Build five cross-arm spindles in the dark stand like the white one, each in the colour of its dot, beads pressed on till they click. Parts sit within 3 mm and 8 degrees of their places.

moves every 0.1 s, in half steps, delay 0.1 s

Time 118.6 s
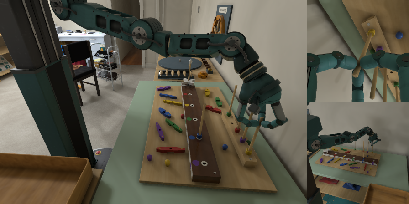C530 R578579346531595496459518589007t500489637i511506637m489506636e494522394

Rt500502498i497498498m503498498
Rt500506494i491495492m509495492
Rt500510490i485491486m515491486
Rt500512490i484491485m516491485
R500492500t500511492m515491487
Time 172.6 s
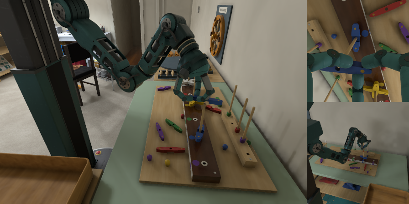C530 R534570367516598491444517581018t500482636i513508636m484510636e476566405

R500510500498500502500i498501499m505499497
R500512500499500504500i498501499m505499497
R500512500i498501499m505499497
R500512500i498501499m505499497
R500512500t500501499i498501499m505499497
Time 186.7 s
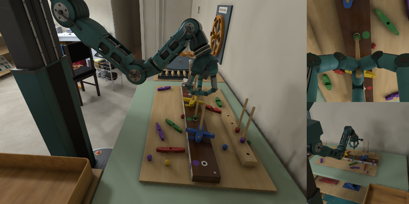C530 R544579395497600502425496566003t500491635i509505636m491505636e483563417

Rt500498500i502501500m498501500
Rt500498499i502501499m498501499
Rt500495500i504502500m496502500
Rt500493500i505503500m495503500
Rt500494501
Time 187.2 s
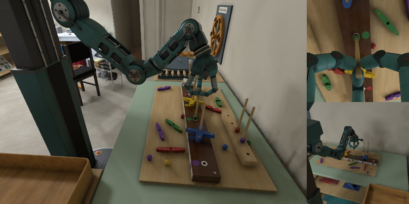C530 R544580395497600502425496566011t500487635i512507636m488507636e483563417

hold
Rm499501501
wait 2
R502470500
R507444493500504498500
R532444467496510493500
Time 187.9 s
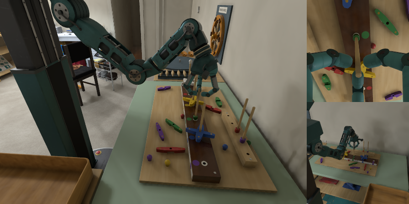C530 R544578395497600502425496566020t500482636i516509636m484509637e484562417

R557466441496516491500
R574482423495520487500
R579492418494522483500
R579496418492522481500
R579496418492522481500
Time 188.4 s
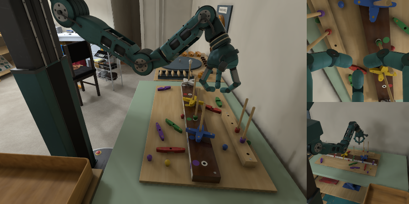C530 R559569380506600499435505576020t500482636i516509636m484509637e492549410

R574496423492520483500
R569496430495518485500
R553504448496512489500
R535514464496506493500
R519516482
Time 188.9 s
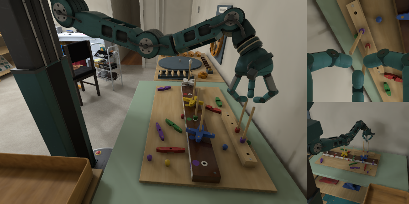C530 R577568362517598493450515585020t500482636i516509636m484509637e498530403

hold
hold
hold
R500520500500502498500
R500536500
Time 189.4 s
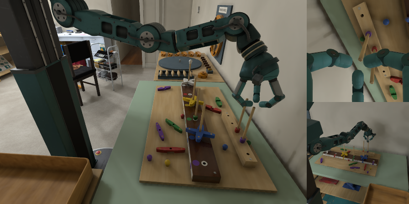C530 R579570359519598491451517585020t500482636i516509636m484509637e499526402

R498540502
R500528502
R500520500
R500514500
hold
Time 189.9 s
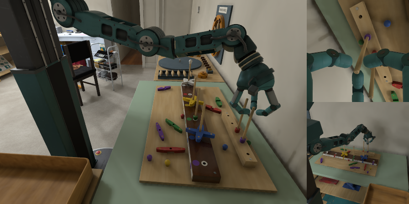C530 R579578359519598491451517586020t500482636i516509636m484509637e498530403

hold
hold
Rt500505501i496498501m505497500
hold
Rt500505500i496498500
Rt500505500i495497500m505497500
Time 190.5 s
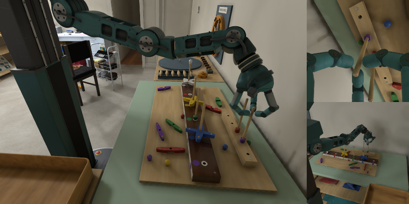C530 R579579359519598491451517586014t500485637i514508637m487508637e498530403

Rt500505500i495497500m505497500
Rm505497500
Rt500502498i497498497m503498497
Rt500506494i491495491m509495491
Rt500511491i485491486m515491486
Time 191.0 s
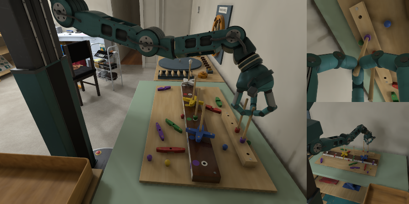C530 R579579359519598491451517586005t500490638i510506638m491505638e498530403

Rt500512490i483490485m516491485
R500496500t500511491m516491486
R500488500i484491486
R502480500
R502470500
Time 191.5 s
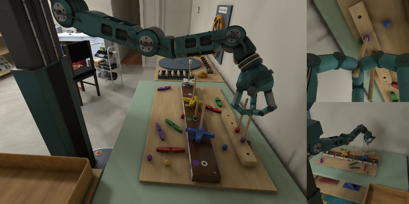C530 R579578359519598491451517586004t500491636i510506636m491505636e498530403

R500466500
R500464500
R500472500
hold
R500498500
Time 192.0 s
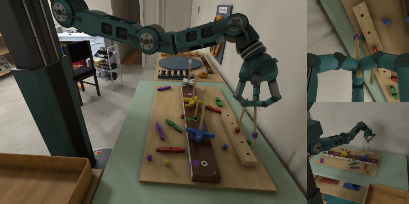C530 R579570359519598491451517586003t500491635i509505635m491505636e498528403

hold
hold
R474500485503502504500
R446500468504506507500
R421500453506508511500
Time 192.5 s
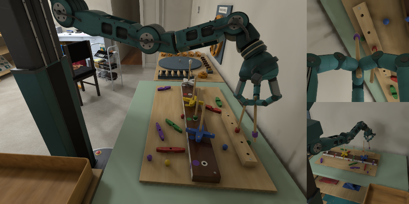C530 R578570359518598492452517586003t500491635i509505635m491505636e498529402

R409498445509510514500
R402498443511510516500
R402498443513510516500
R405498444513510516500
R412500449511510514500t500510493i484491487m517491485
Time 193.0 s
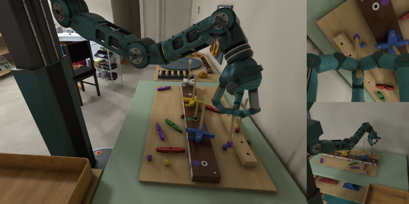C530 R554570345507600499458504591003t500491635i509505635m491505636e490538392

R435506462508508509500
R458512476503506505500
R481510490
R493504497500502502500
hold
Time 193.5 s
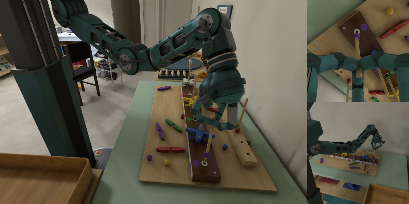C530 R539571336500600504464496593003t500491635i509505636m491505636e484541386

hold
R500500500
R502504500
R502510502
R502512502498500500500
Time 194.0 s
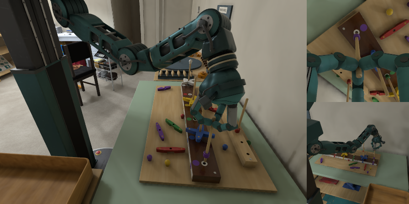C530 R539572336499600505464495593003t500491635i509505636m491505636e484540385

R500512502
R500510500
R500510500
R500510500
R500510500
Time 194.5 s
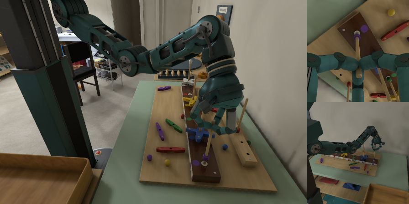C530 R539575336499600504464496593003t500491635i509505636m491505636e484542386

R500510500
R500510500
R500510500t500509493i484492487m517491484
R500510500
R500510500
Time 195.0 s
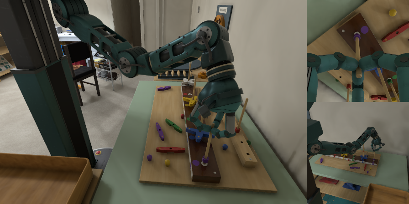C530 R539577336499600504464496593003t500491635i509505636m491505636e484543386

R500510500
R500508500t500506496i490495493m511494491
Rt500501499i498499499m502499499
Rt500499500i501500500m499500500
Rt500498500i501501500m499501500
Rt500498500i502501500m498501500
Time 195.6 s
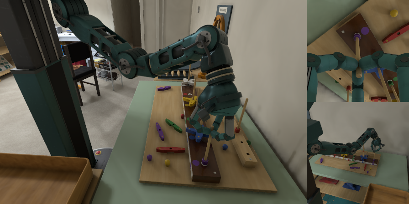C530 R539579336499600504464496593005t500490635i510506636m490506637e483544387

Rt500497500i502501500m498501500
Rt500493500i506503500m494504500
Rt500494501i505503500m495503500
Ri503502500
Rt500498501
hold
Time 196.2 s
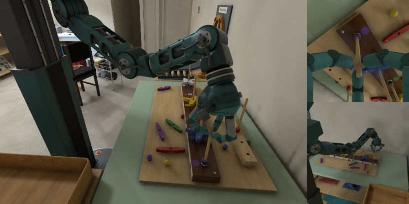C530 R539579336499600504464496593019t500482636i516509636m484509637e483544387

hold
R500470500
R503440504
R515422513500496500500
R528428529498492498500
R553456550495486497500
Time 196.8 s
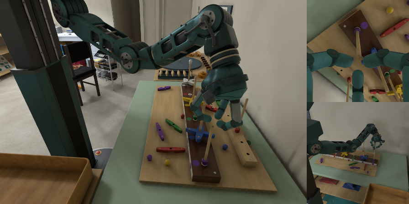C530 R541568338500600504463496593020t500482637i516509636m484509637e485539386

R575490568495482495500
R586510578495480495500
R586512578494480493500
R584512579494480493500
R583510577494480491500
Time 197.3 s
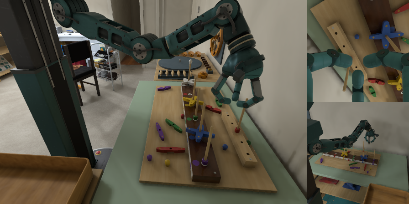C530 R561566356504600499448503585020t500482637i516509636m484509637e493534396

R581508573494482491500
R575510566496484493500
R555516550499488496500
R533522530500494498500
R515516511500498498500
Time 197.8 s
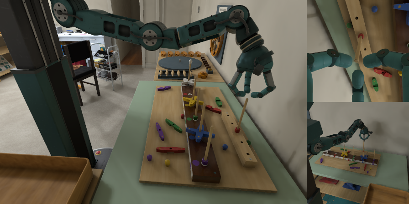C530 R579569372509600497437508577020t500482637i516509636m484509637e500526407

hold
hold
hold
R500518500
R500536500
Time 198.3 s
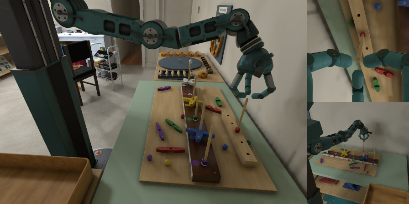C530 R580571373510599497437509577020t500482637i516509636m484509637e501524408

R500540500
R500528498500498498500
R500518500
R498512500
R500504500
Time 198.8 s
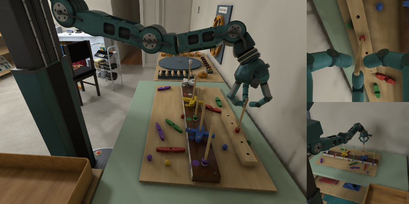C530 R580579373510599497436509576020t500482637i516509636m484509637e500528408

R500502500
hold
Rt500503500i498499501m503499500
Rt500506500i496498501m504497500
Ri496498500
Rt500505500i495497500m505497500
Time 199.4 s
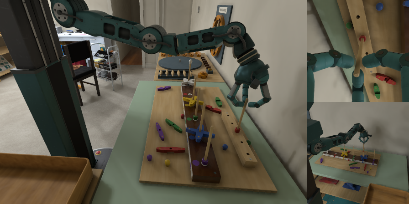C530 R580579373510599496436509576013t500486637i513508637m487508637e500529408

Rt500504500i495497500m505497500
Rt500504500m505497500
Rt500500499i499500499m501500499
Rt500504496i494496494m506496494
Rt500509493i487493489m512493489
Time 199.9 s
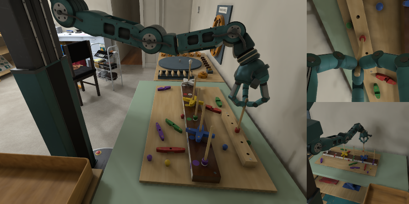C530 R580579373510599496436509576006t500489637i510506637m490506637e500529408

Rt500512491i484491486m516491486
hold
R500492500
R502484500
R502474500
R500468500
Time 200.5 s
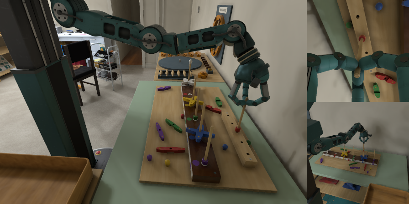C530 R580578373510599497436509576003t500491635i509505636m491505636e500528408

R500464500
R500466500
R500480500
hold
hold
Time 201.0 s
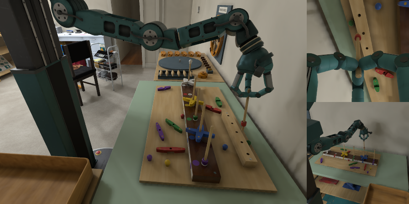C530 R580570373510599496436509576003t500491635i509505636m491505636e501526407

hold
hold
R489500525
R480500551500498502500
R471502577
R467500588503496504500
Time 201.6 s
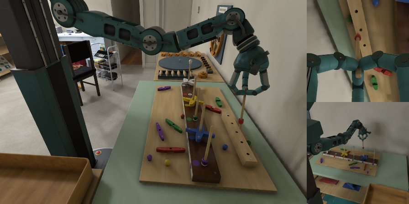C530 R578570378510599497436509576003t500491635i509505636m491505636e500532410

R463500596
R461498598503496505500
R461500598503498505500
R463500598503498505500
R463500599503496505500
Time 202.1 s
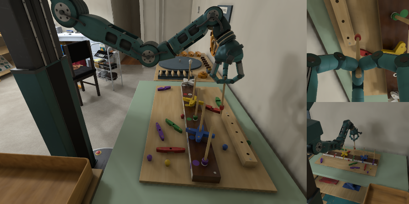C530 R569570402508600499433506574003t500491635i509505636m491505636e496547423

R461500600503496505500
R461500598503496505500
R463500598504496507500
R463500598504492507500
R465500597501492506500
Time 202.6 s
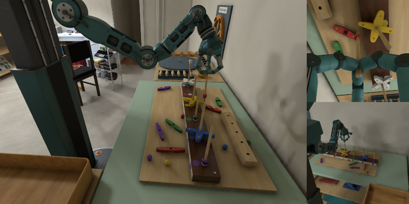C530 R559570428504600501431502572003t500491635i509505636m491505636e492553436

R466500591501490504500
R468500582501490504500
R476506562500492502500
R486512540500496502500t500510493i484491486m516492487
R493512518
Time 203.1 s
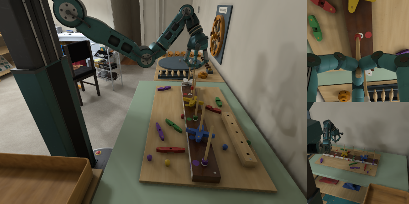C530 R550570450500600502425499566003t500491635i509505636m491505636e489556449

hold
hold
hold
R500502500
R500506500
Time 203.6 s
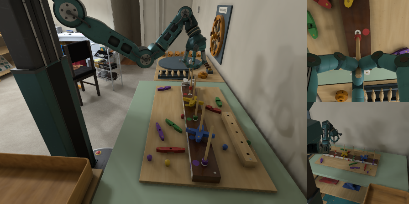C530 R549572452500600502425499566003t500491635i509505636m491505636e488557450

R500510500
R500512500
R500512500
R500510500
R500510500500498500500
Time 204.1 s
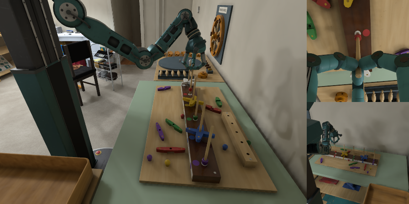C530 R549574452500600502425498566003t500491635i509505636m491505636e487558450

R500510500
R500510498
R500510498
R500510500
R500510500
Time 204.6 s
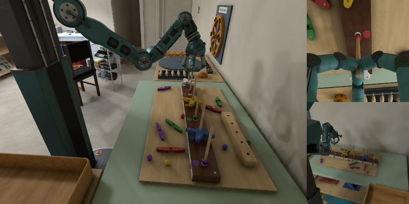C530 R549577452500600502424499565003t500491635i509505636m491505636e486559449

R500510500
R500510500
R500508500t500506496i489494491m510495492
Rt500501500i498499499m502499499
Rt500499500i501500500m499500500
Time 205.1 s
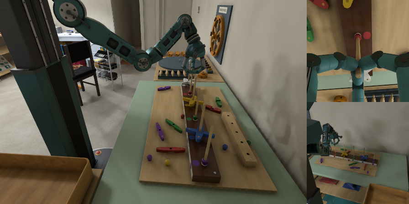C530 R549579452500600502424498565003t500491635i509505636m491505636e485561449

Rt500498500i501501500m499501500
Rt500498500i502501500m498501500
Rt500497500i502501500m498501500
Rt500493500i506503500m494503500
Ri505503500m495503500
hold
Rt500498501
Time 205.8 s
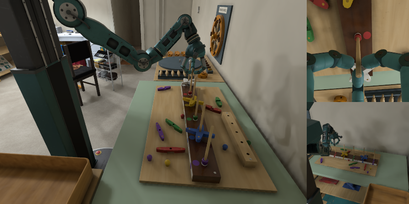C530 R549579452500600502424498565016t500483636i514508636m486508636e485561449

hold
hold
R507484493t500496500i504502500m496502500
R516470480t500490500i508505500m491505500
R536474458500496500500i508505500
R554492438500490500500
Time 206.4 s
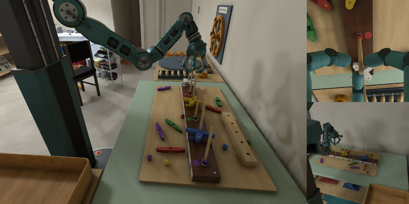C530 R551576451500600502424499565027t500478637i519511636m481511636e487558448

R563512428500484498500
R563528428500480498500
R556548437500474498500
R548566447498470498500
R535584460498468498500
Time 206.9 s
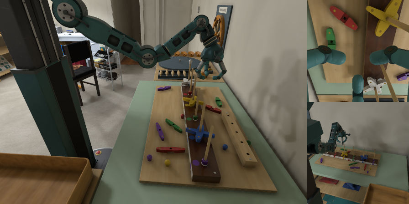C530 R566581434499600502415498553040t500471637i525514636m475514636e493553438

R525592470500468498500
R517592482500470498500
R510586490499474496500
R503572495499480496500
R502554498500486498500
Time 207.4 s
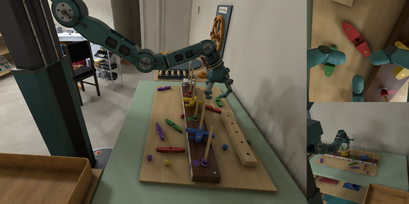C530 R572603427499600500404499529040t500471637i525514636m475514636e490556432

R500528500
hold
hold
R500500500
hold
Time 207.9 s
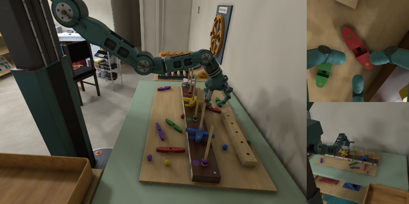C530 R572610426500600500403500523040t500471637i525514636m475514636e489558431

R500504500
R500516500
R500530500
R500532500
R500526500
R500518500
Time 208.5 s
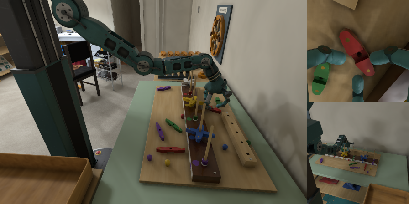C530 R572615426500600500403500523040t500471637i525514636m475514636e489558431

R500512500
hold
hold
R500500500
Rt500506500i496498500m504498500
hold
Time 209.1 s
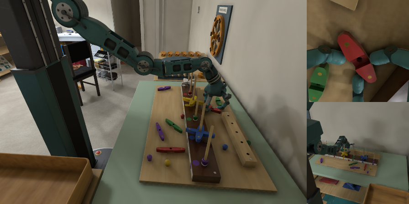C530 R572617426500600500403500523040t500471637i525514636m475514636e489558431

Ri496498500m504498500
Rt500500499i499499499m501500499
Rt500500498i497498498m503499498
hold
R500496500t500502499
